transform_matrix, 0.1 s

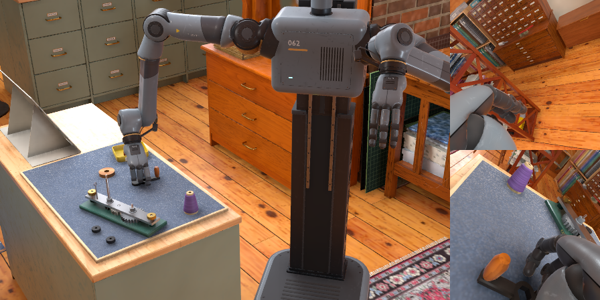R 239 -569 16, 0 0 -100, 86 51 0, 28, tips 17 16 108, 27 77 109, 6 44 75, -13 41 67. L 559 216 435, 0 1 -100, -100 1 0, 96, tips 17 13 122, 29 -106 123, 6 -107 125, -18 -107 121. Base. Camera 1977 252 1094, -85 -26 -45, -27 96 -3
right matrix: -0.507 0.862 0.001 0.239 0.862 0.507 0.003 -0.569 0.003 0.002 -1.000 0.016; gripper: 0.028; thumb: 0.017 0.016 0.108; index: 0.027 0.077 0.109; middle: 0.006 0.044 0.075; ring: -0.013 0.041 0.067
left matrix: -0.008 -1.000 -0.002 0.559 -1.000 0.008 0.009 0.216 -0.009 0.002 -1.000 0.435; gripper: 0.096; thumb: 0.017 0.013 0.122; index: 0.029 -0.106 0.123; middle: 0.006 -0.107 0.125; ring: -0.018 -0.107 0.121
base: 0.000 0.000 0.000

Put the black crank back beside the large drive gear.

right matrix: -0.507 0.862 0.001 0.239 0.862 0.507 0.003 -0.569 0.002 0.003 -1.000 0.013; thumb: 0.018 0.016 0.108
